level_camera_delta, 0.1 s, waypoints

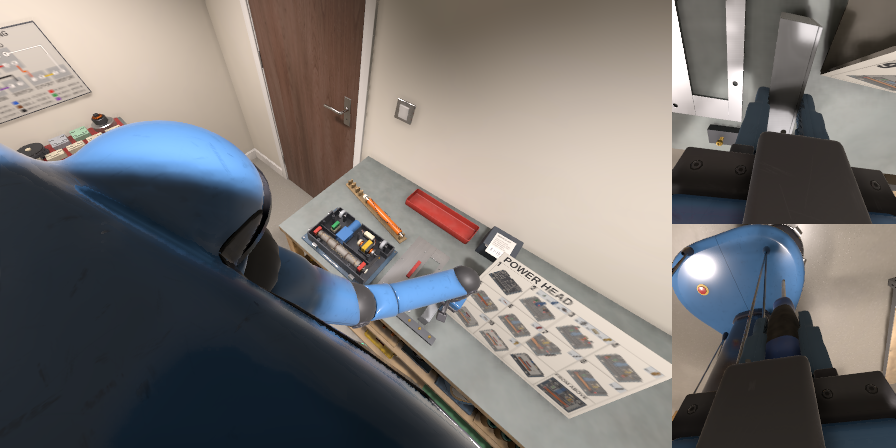R 234 931 -145, 0 100 0, 66 0 -75, 30. L 348 853 241, 0 100 0, 72 0 -69, 30. Base. Head 44 56. Camera 1728, 0 83 56, 100 0 0

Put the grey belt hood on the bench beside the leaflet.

R500499500499500500470 L500501500500500501510 B500500500 E496500
